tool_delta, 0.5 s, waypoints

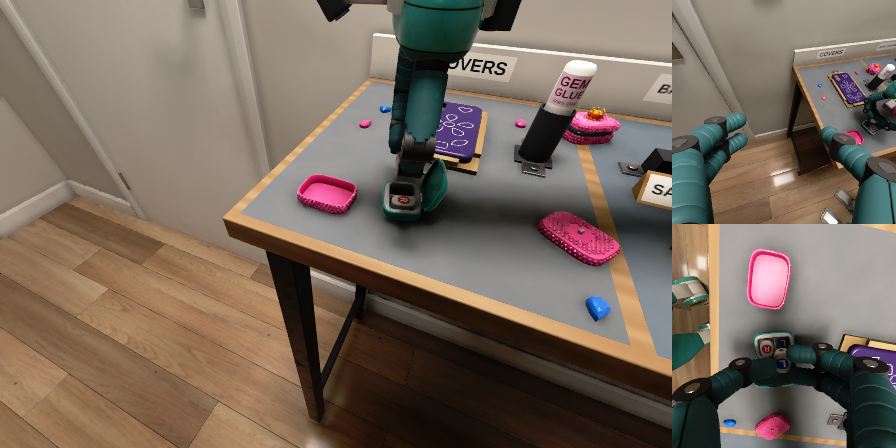R 65 144 230, 0 100 1, 19 -1 98, 9, tips 0 -15 130, 12 10 131, -12 12 131. L -235 -57 307, 51 64 58, 75 -1 -66, 75, tips 0 46 146, 12 -45 147, -12 -45 147. Base. Head -6 45. Camera 192, 0 70 71, 100 0 0

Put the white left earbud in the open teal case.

R501500520501500502491t500505497i500497498m500495498 L500500500500500500501t500500500i500500500m500500500 B500500500 E501500
